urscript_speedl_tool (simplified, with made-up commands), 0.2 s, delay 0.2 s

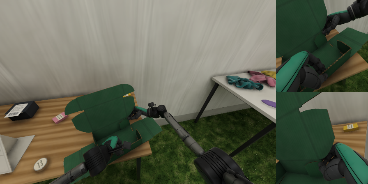R -60 554 417, -77 51 -39, -45 0 89, 0, tips 17 49 117, 20 61 123, 4 59 123, -13 61 121, -27 63 109. L -84 556 226, 32 95 0, 25 -8 -97, 0, tips 18 -39 123, 22 -52 124, 6 -49 124, -12 -45 120, -27 -50 109. Base. Head -2 36. Camera 1397, 0 62 78, 100 0 0

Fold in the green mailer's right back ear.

right: speedl(in_tool([0.001, -0.014, 0.008, 0.00, 0.00, 0.00]), a=5)
right: rq_move(255)
right: set_thumb([-0.005, -0.055, 0.025])
right: set_index([0.001, 0.026, 0.014])
right: set_middle([-0.001, 0.018, 0.007])
right: set_ring([0.000, 0.000, 0.000])
right: set_little([0.000, 0.000, 0.000])
left: speedl(in_tool([0.000, 0.000, 0.000, 0.00, 0.00, 0.00]), a=5)
left: rq_move(255)
left: set_thumb([0.000, 0.000, 0.000])
left: set_index([0.000, 0.000, 0.000])
left: set_middle([0.000, 0.000, 0.000])
left: set_ring([0.000, 0.000, 0.000])
left: set_little([0.000, 0.000, 0.000])
set_base([0.000, 0.000, 0.00])
set_head([0.00, 0.00])
